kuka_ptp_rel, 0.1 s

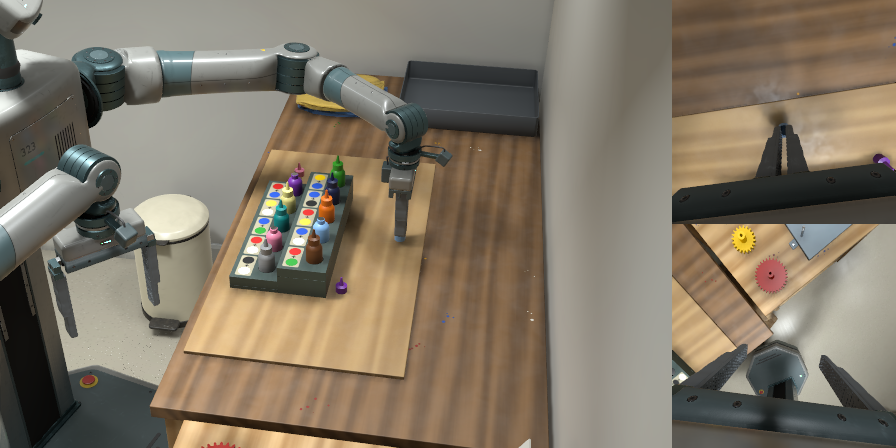R joints 105 56 -80 129 -70 102 -71, 440 -265 248, 0 0 -100, -54 -84 0, 128. L joints 80 48 -81 78 83 -90 42, 691 406 47, 0 0 -100, 24 -97 0, 8. Torso joints 642. Base. Camera 1209 -1159 1211, -32 75 -57, 92 40 0

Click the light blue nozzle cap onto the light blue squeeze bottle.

L: PTP_REL {A1 1.00, A2 0.57, A3 -0.04, A4 3.51, A5 0.80, A6 -1.06, A7 2.97}
L: GRIP(5.6)
